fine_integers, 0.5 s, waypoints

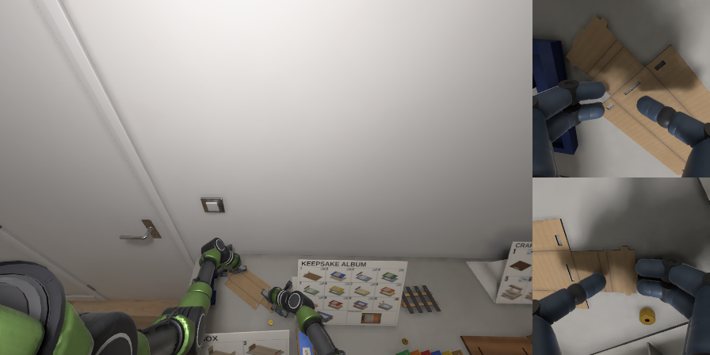R 414 45 8, 6 16 -99, -39 -90 -17, 28, tips 0 -23 130, 12 22 130, -12 22 131. L 501 271 22, -4 10 -99, 27 -96 -11, 30, tips 0 24 129, 12 -23 130, -12 -23 130. Base. Camera 115 17 1043, 72 15 -67, 20 -98 0
41380,4515,792,-29132,6043,-475,2842,0,-2343,12969,1151,2193,13038,-1152,2224,13114,50073,27050,2223,-30055,-4108,403,2980,0,2367,12869,1151,-2322,13012,-1152,-2323,13012,0,0,0

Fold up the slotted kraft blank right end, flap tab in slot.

41391,4508,129,-29100,6022,-492,2804,0,-2366,12954,1152,2168,13027,-1152,2200,13104,50379,26410,865,-30713,1725,-1,2759,0,2374,12942,1152,-2241,13088,-1151,-2242,13088,11,6,0
